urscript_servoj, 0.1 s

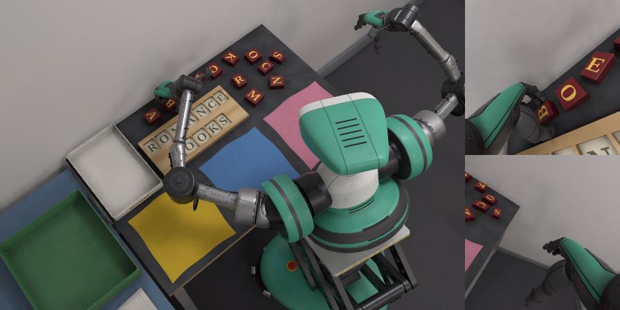R joints 75 76 -12 118 -100 100 -149, 495 -348 179, 0 0 -100, 100 0 0, 96, tips 15 -12 123, 21 106 124, 4 106 125, -13 107 122, -28 104 102. L joints 112 52 -85 88 55 -82 50, 687 320 24, -7 19 -98, -95 -31 0, 56, tips 15 -12 124, 24 -82 126, 6 -82 125, -10 -40 66, -22 -39 60. Torso joints 86. Base. Camera -265 517 1520, 40 -18 -90, -47 -88 -4
servoj([1.3009, 1.3296, -0.2117, 2.0615, -1.7371, 1.7529, -2.6062]) # right
rq_move(0) # right
set_thumb([0.015, -0.012, 0.123]) # right
set_index([0.021, 0.106, 0.124]) # right
set_middle([0.004, 0.106, 0.125]) # right
set_ring([-0.013, 0.107, 0.122]) # right
set_little([-0.028, 0.104, 0.102]) # right
servoj([1.9571, 0.9063, -1.4782, 1.5317, 0.9568, -1.4318, 0.8811]) # left
rq_move(107) # left
set_thumb([0.015, -0.012, 0.124]) # left
set_index([0.024, -0.082, 0.126]) # left
set_middle([0.006, -0.082, 0.125]) # left
set_ring([-0.010, -0.040, 0.066]) # left
set_little([-0.022, -0.039, 0.060]) # left
set_torso([0.086])
set_base([0.000, 0.000, 0.0000])

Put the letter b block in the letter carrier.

servoj([1.9509, 0.9079, -1.4795, 1.5342, 0.9529, -1.4277, 0.8851]) # left
set_index([0.023, -0.082, 0.126]) # left
set_ring([-0.010, -0.041, 0.066]) # left
set_little([-0.021, -0.039, 0.059]) # left
